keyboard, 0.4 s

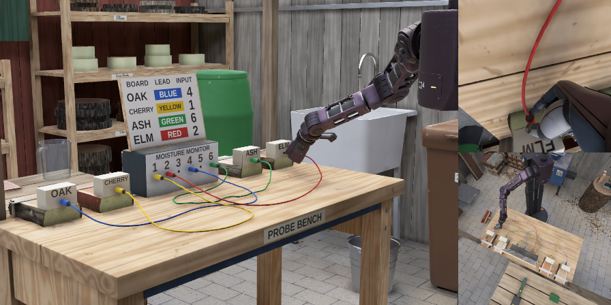R 231 423 2168, -5 24 97, -47 85 -24, 3, tips 7 28 104, 14 48 106, 5 38 53, -9 36 47, -18 35 43. Base. Camera 478, 0 19 98, 100 0 0

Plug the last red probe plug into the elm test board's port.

> a7 w7 x2
